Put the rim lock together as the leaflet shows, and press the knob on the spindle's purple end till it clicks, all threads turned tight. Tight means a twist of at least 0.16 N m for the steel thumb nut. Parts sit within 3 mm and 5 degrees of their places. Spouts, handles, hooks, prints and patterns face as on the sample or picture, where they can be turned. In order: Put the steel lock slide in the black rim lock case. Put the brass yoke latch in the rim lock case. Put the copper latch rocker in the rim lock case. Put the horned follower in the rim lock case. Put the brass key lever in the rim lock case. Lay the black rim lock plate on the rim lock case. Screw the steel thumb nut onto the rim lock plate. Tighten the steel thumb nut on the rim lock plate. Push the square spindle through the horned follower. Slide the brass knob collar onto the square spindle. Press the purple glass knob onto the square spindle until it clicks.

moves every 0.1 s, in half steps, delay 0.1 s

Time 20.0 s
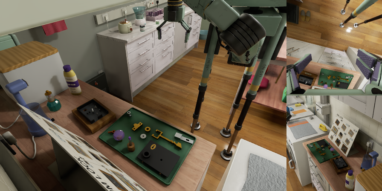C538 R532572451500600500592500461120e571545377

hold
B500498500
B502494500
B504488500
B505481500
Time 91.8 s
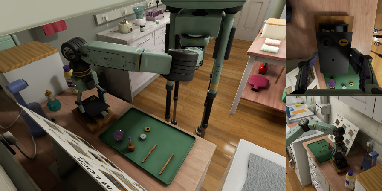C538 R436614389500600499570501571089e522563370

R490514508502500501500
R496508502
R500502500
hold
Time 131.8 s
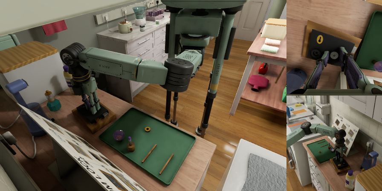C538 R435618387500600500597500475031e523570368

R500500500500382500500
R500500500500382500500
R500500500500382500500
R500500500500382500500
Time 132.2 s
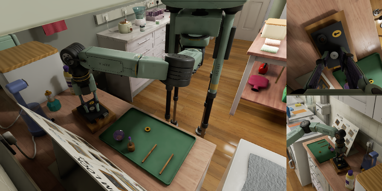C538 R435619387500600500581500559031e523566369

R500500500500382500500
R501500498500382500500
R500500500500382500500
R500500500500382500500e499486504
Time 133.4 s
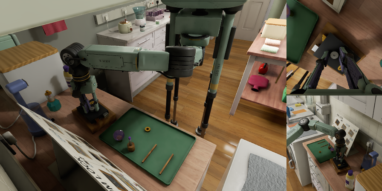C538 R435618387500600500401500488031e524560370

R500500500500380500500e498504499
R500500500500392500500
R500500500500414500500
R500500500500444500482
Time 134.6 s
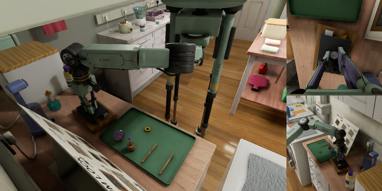C538 R435619387500600500447500416022e524558371

hold
R500500500500526500500
R500500500500558500500
R500500500500586500500e497528491
R500500500500606500500
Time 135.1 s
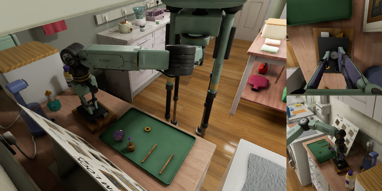C538 R435619387500600500419500441022e524561370

R500500500500618500500
R500500500500618500500
R500500500500618500500
R500500500500616500500
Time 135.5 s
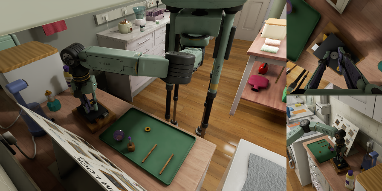C538 R435619387500600500401500513022e523565369

R500500500501620498500
R500500500501618498500
R500500500500620500500
R500500500500618500500
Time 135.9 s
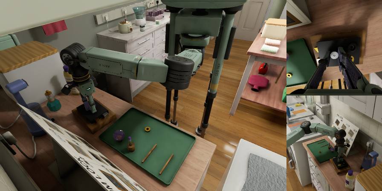C538 R435619387500600500457500590022e523570368

R500500500500618500500
R500500500500620500500
R502500501501620498500
R502500501501620498500
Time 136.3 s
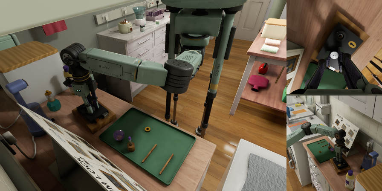C538 R435619387500600499542501591022e522573367

R502500501501620498500e500500500
R502500501503616499500
R500500500500464500500e500502500
hold
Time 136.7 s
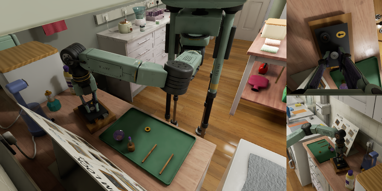C538 R436619387500600500582500558022e522574367

hold
hold
hold
R497500501499508502500
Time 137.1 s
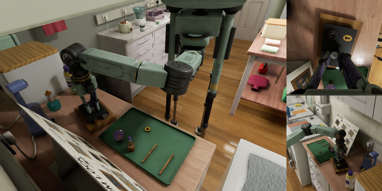C538 R436619387500600500566500575022e522574367

R497500501499516502500
R497500501500522500500
R497500501500520500500
R497500501500514500500
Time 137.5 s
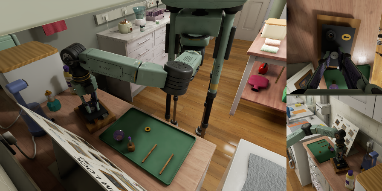C538 R435619387501600499574500568022e522574367

hold
hold
R498500499501504503510
hold
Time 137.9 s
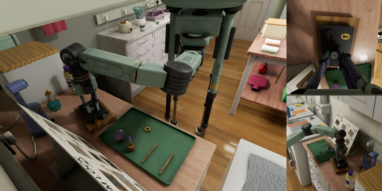C538 R435619387500600499575500566022e522574367

hold
R499500502
hold
hold
hold
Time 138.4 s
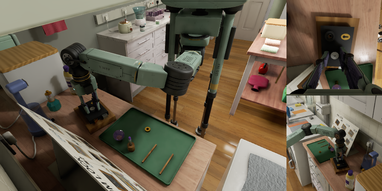C538 R435619387500600500576501565032e522574367

R500488500
R504476498500500500489e499476504
R511470491500498500500e511470502
R523472477500496500500e522480495
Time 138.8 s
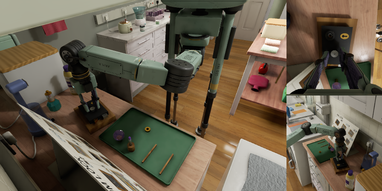C538 R436615386500600499576501565027e523571368

R542480458500494500500e543492485
R559488443500490500500
R572492430500488500500
R575492427501488498500
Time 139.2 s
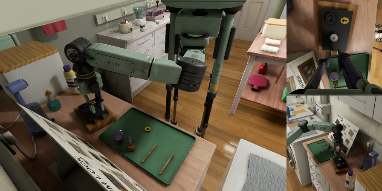C538 R446611377499600499572501570021e531569365

R575494427501488498500e579478490
R576494425500486500500e583472495
R576492425500486500500
R576494425500486500500
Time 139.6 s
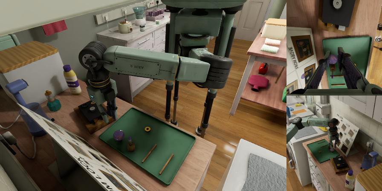C538 R464610359499600500564501577021e553566362

R571494429500488500500
R566496436500490500500
R555502445500492500500
R540510462501494498500
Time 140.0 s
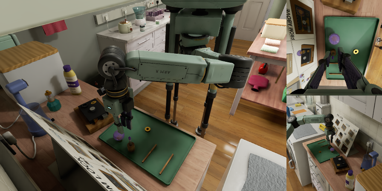C538 R477609346499600500558501581021e563567362

R522514478499496497500
R509516489498498499500
hold
hold
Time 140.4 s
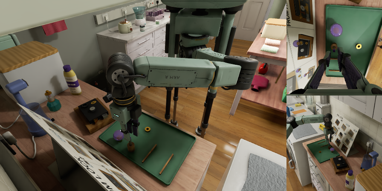C538 R481612342500600500556500583021e568568362

hold
hold
R500500500
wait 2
R500506500
R500514500
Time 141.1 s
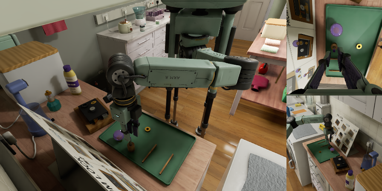C538 R481612342500600500556501583021e568569362

R500520500
R500522500
R500518500
R500514500501502498500
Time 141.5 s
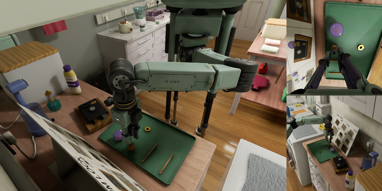C538 R481616342500600500556501583021e568570361

hold
hold
hold
R500500500500500500479
hold
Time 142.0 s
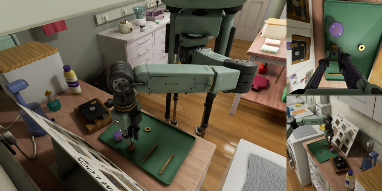C538 R481617342500600500557500582021e568571361

hold
hold
hold
hold
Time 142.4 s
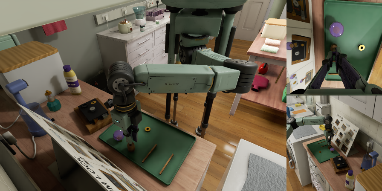C538 R481617342500600500557500582006e568571361

hold
hold
hold
hold
